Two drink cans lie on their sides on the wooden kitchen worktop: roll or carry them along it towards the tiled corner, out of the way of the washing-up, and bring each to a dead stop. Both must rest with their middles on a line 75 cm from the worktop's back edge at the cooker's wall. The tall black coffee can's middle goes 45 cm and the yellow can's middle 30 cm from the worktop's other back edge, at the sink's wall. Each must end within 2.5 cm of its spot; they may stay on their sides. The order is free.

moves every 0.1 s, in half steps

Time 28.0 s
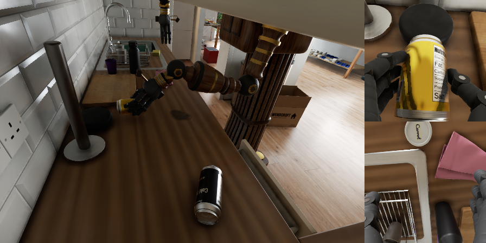C535 R474565582500600500523500403126t500425645i523574647m500574647r477574647e516441618 L454598415424562481476500597060t500538645i523467646m500461647r477463646e580581445

hold
hold
hold
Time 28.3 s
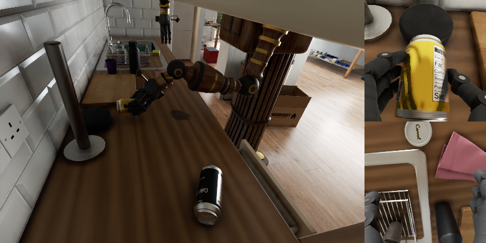C535 R474564581500600500523500403126t500425645i523574647m500574647r477574647e516441618 L454597415424562481476500597060t500538645i523467646m500461647r477463646e580581445

L504496501
hold
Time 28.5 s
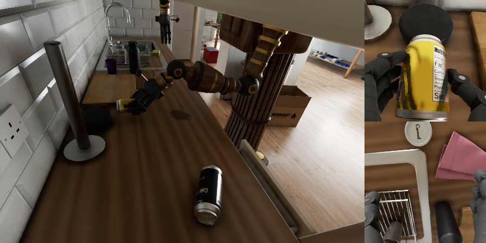C535 R474565581500600500523500403126t500425645i523574647m500574647r477574647e516441618 L454597415424562481476500597060t500538645i523467646m500461647r477463646e580581445

hold
hold
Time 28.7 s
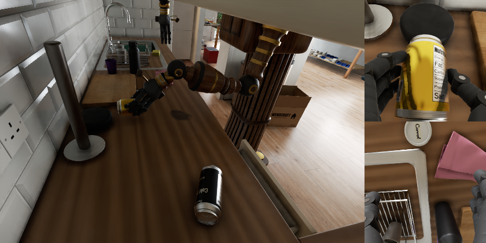C535 R474565581500600500523500403126t500425645i523574647m500574647r477574647e516441618 L455597415424562481476500597060t500538645i523467646m500461647r477463646e581581445

hold
L505496483500496500500
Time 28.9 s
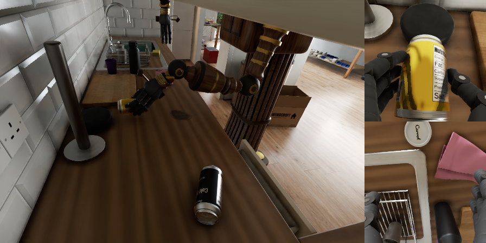C535 R474564581500600500523500403126t500425645i523574647m500574647r477574647e516441618 L455597415424562481476500597060t500538645i523467646m500461647r477463646e581581445

L511494461500490500500
L523492437500484498500
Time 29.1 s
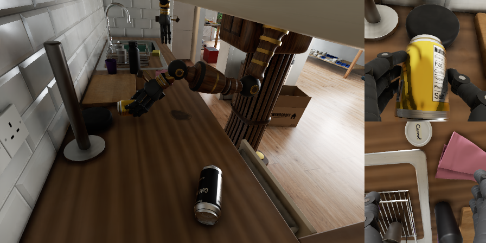C535 R474565582500600500523500403126t500425645i523574647m500574647r477574647e516441619 L456597411424562479473500596060t500538645i523467646m500461647r477463646e581581442

L533490416502478498500
L539492403500476498500
